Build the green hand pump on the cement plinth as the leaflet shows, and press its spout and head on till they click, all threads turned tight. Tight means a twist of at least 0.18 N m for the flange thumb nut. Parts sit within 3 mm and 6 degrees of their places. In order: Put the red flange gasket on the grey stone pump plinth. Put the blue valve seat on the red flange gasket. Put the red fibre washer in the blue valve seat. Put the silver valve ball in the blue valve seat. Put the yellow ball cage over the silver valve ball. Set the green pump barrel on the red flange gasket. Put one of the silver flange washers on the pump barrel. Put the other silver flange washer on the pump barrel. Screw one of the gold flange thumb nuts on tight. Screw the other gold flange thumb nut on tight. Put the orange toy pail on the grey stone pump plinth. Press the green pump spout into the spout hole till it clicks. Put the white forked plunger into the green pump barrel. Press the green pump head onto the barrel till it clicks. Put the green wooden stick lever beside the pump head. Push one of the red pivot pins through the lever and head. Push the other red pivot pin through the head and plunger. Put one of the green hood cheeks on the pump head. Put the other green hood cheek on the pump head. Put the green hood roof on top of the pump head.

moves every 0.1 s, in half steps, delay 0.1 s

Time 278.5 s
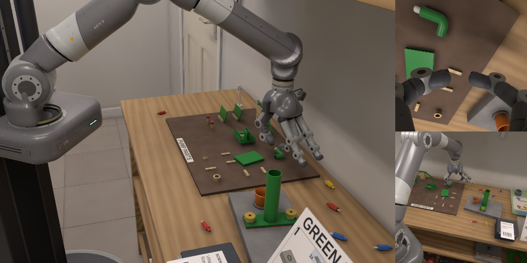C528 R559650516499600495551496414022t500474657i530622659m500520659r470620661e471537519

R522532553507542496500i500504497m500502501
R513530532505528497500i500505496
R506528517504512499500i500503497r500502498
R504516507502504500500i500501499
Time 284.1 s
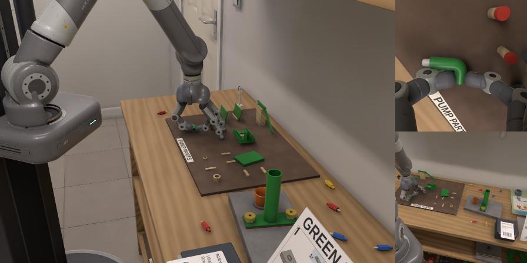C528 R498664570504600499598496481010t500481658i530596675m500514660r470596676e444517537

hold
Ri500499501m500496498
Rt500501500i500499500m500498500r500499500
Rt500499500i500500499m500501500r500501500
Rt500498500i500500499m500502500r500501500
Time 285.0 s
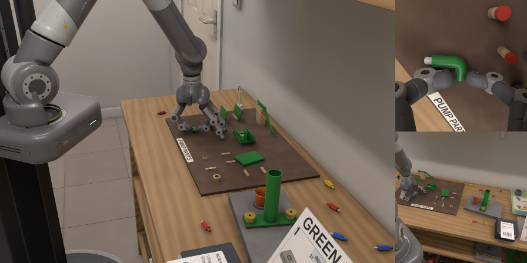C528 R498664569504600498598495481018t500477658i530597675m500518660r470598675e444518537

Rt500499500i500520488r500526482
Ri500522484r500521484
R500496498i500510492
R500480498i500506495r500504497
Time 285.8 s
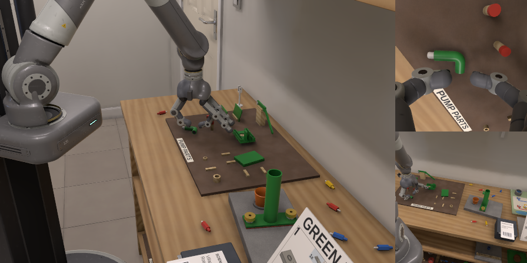C528 R498658569502600499596498472024t500475658i530622660m500522660r470625657e441515535

R499480504503564505500i500504496
R497482507501570506500i500503497
R495486507499570506500
R494494510499570506500
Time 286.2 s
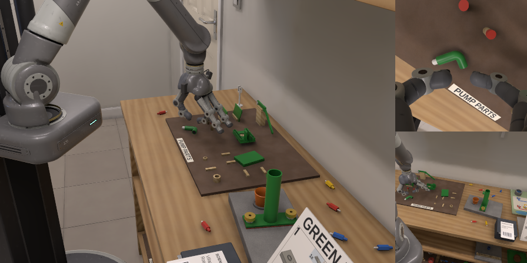C528 R497654571497600500572502431024t500475658i530622660m500522660r470625657e438514537

R492498512499570506500
R490504512499570506500i500503497
R491508514497570505500
R492512512495568505500
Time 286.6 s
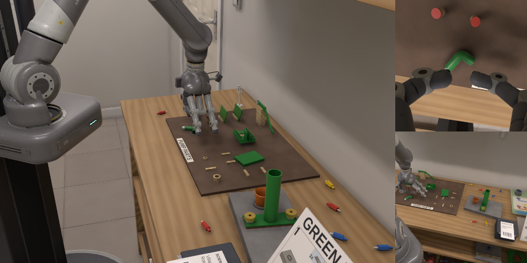C528 R495654573493600502525504403024t500475658i530621661m500522660r470625657e437515542

R494514510495564507500i500503497
R497514505497550505500
R498512500498532502500
R498506500500516502500i500503497
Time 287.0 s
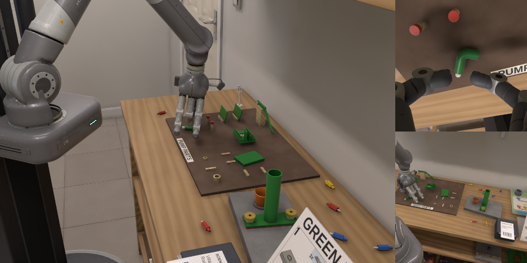C528 R494657575490599502482501402024t500475658i530619662m500522660r470625657e437518547

hold
Ri500503497
Ri500507494
R500502500
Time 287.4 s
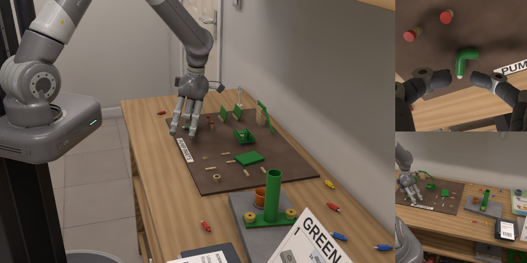C528 R494657575490599503478501402024t500475658i530617663m500522660r470625657e437518547

R498514500498500498500
R498526500i500503497
R496532501
R498530498
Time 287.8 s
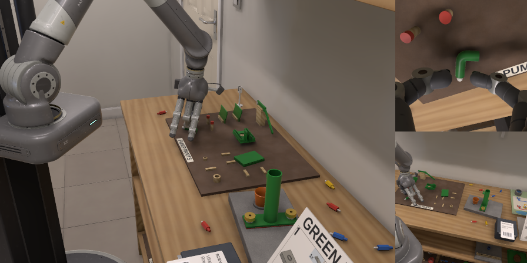C528 R494661575490599502478500402024t500475658i530624657m500522660r470625657e439520549

R498524500
R496518501t500504500m500495499
Rt500505500
Rm500495499
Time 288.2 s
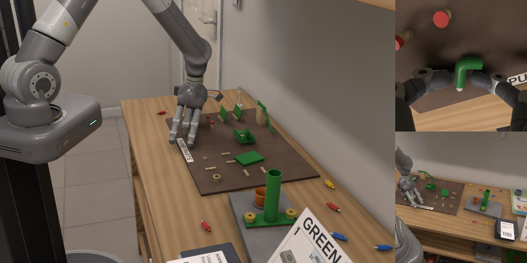C528 R493666575490599502478500402021t500477658i530624657m500521660r470625657e440522550

R500500500t500504500m500495500
hold
Rt500503500m500496500
Rt500499500m500499500r500499501
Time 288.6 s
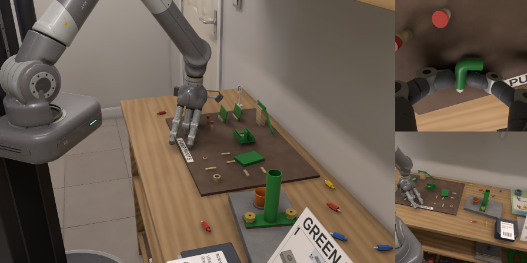C528 R493666575490599502478500402012t500481658i530624657m500516660r470625657e440522550

Rt500501499i500496504m500496498r500495504
R500500500t500501498i500493506m500495497r500493506
R500492500t500502498i500493506r500493506
R500484500t500504499i500492506m500495498r500492506
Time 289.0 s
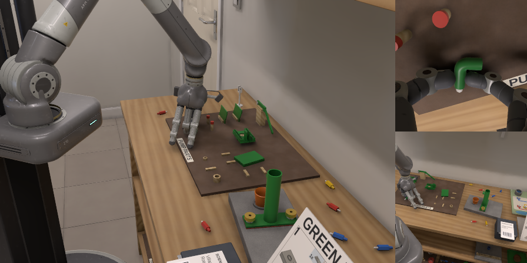C528 R493665575490599502478500402011t500480657i530620661m500515659r470619662e440522550

R500480500i500492506r500492506
R500480498i500492506r500492506
R500488498i500492505m500494498r500492505
R500496500i500492505r500492505
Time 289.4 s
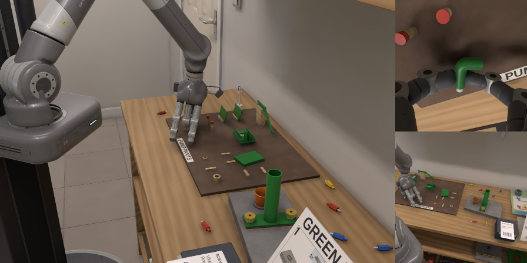C528 R493662575490600502478500402010t500481658i530611668m500515660r470610668e438520549

Rt500503498i500492505r500492505
Ri500492505m500494497r500492505
R502496498i500492505r500492504
R505482487500492502500
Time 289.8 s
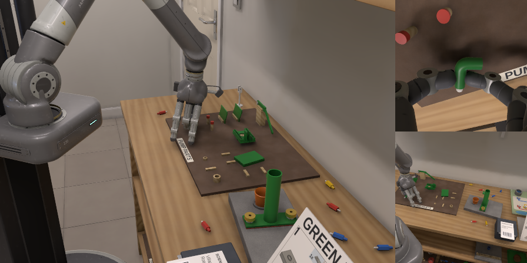C528 R493661575490599502478500402010t500481658i530601674m500515660r470600674e438520548

R512468473501480504500
R521464448502466508500i500499500r500497501
R531468426502454510500
R542472403503448512500
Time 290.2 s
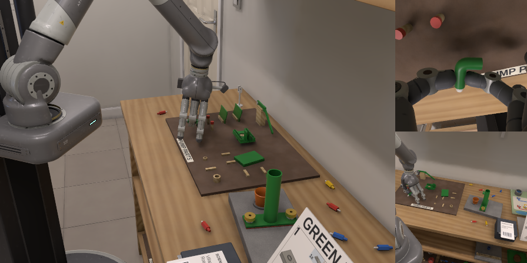C528 R498654564485599500502500400010t500481658i530598675m500515660r470596676e441517541

R547474387505446513500i500498500
R550476381505446515500
R550478383507446515500i500497501
R550478383509446514500
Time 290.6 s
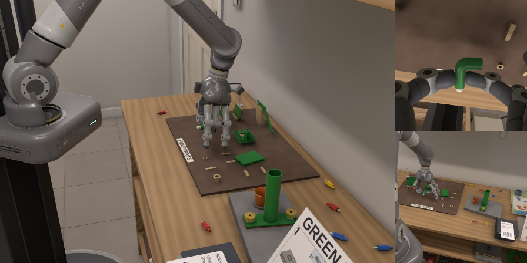C528 R509649539476597496542507409010t500481658i530596676m500515660r470595676e450519528

R550478381509446514500
R550478381509448514500
R550476383511448514500
R550476383512448516500
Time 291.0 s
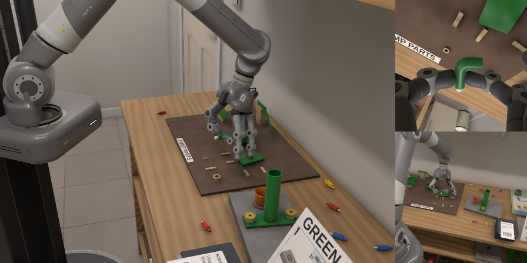C528 R520643513468594493573520434010t500481658i530595676m500515660r470595676e460524516

R550478381514448517500
R550480381516448517500
R550478381516448517500
R545478388516450517500
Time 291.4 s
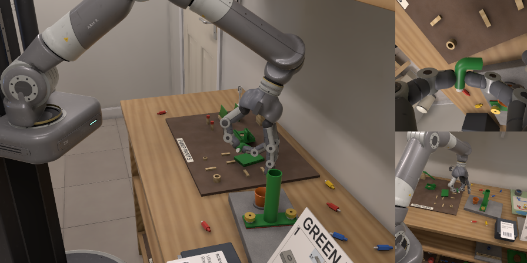C528 R531638487459591490588536470010t500481658i530595676m500515660r470595676e470534503

R541482399518452517500
R534488413516456517500
R527492425513464514500
R516494443508476508500
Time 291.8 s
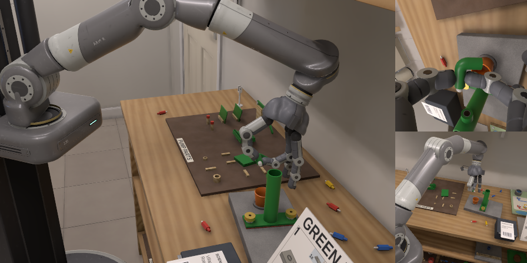C528 R539635467452587487587549503010t500481658i530595676m500515660r470595676e478548493

R509496459
R504498479500496500500
hold
R500500502
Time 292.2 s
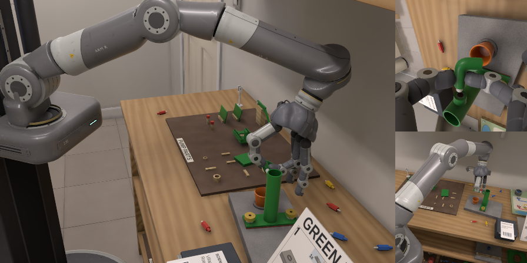C528 R540634461452586486586550509010t500481658i530595676m500515660r470595676e480551491

hold
R502500498
R502500489500500498500
R502502483499502494500
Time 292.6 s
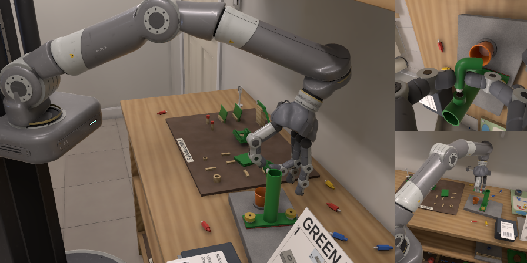C528 R541635460452587485587549509010t500481658i530595676m500515660r470595676e480551490

R504500479
R502500481
R501500487
hold
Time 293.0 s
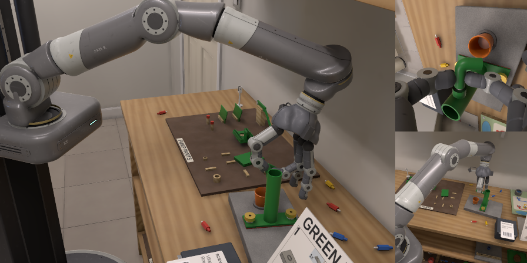C528 R541635456454587485588548508010t500481658i530595676m500515660r470595676e480551489

hold
hold
R500500500t500502499m500495497
Rt500501500m500498499
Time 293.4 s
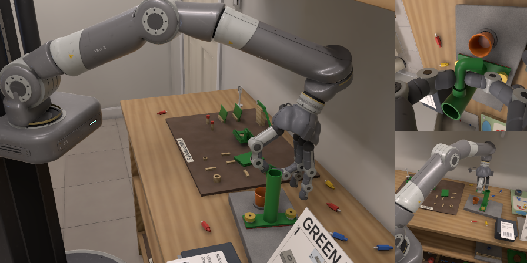C528 R541635456454588485588547508010t500481658i530595676m500515660r470595676e480551489

Rt500499500m500501500
Rt500498500m500502500
Rt500496500m500503500
Rt500495500m500504500
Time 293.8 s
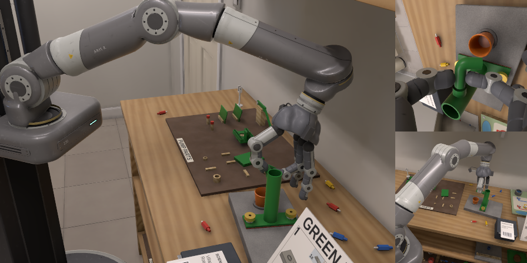C528 R541635456454588485588547508014t500479658i530595676m500517660r470595676e480551489

Rt500495500i500514493m500507500r500514492
Rt500497500i500520489m500505500r500517491
Ri500522486r500517490
Ri500516489r500515490
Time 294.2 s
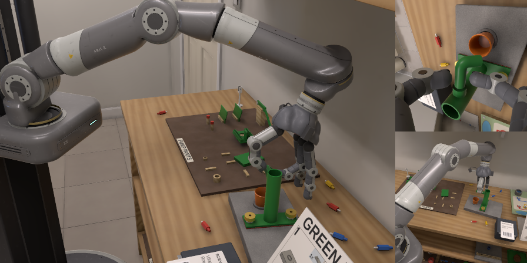C528 R541635456454588485588547508024t500475658i530612667m500522660r470610668e480551489

Ri500511491r500513490
R500500498501500494500i500507494r500511492
R500500498501500484500
R498498498500500473500i500503498
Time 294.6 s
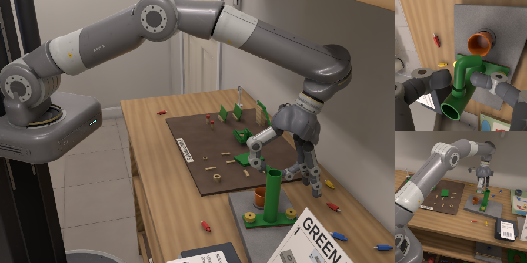C528 R541635456459590486590543508025t500475658i530623658m500523660r470624658e477547488

R496498501500500463500r500501499
R498498500501502457500
R498498500502502454500
R498498500502500452500
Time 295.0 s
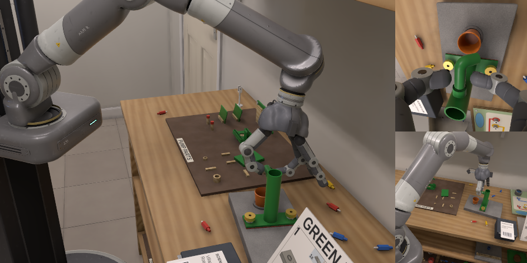C528 R541635456487598487599514507025t500475658i530625657m500523660r470624657e463527487

R498498500502500451500
R498498498502502451500
R498500498502500451500
R500502498502500451500
